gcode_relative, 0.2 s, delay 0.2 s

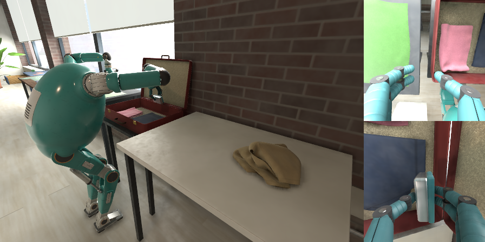R 546 -106 193, 28 1 -96, 96 5 28, 29, tips 0 -22 146, 12 24 147, -12 24 147. L 394 324 255, 0 0 -100, 0 -100 0, 39, tips 0 28 146, 12 -27 147, -12 -27 147. Base. Camera -308 -1182 552, 67 63 -38, 68 -73 0

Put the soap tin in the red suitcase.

T1 G91 G1 X1.0 Y36.2 Z-2.1 A0.0 B-3.4 C-0.3 S14.2
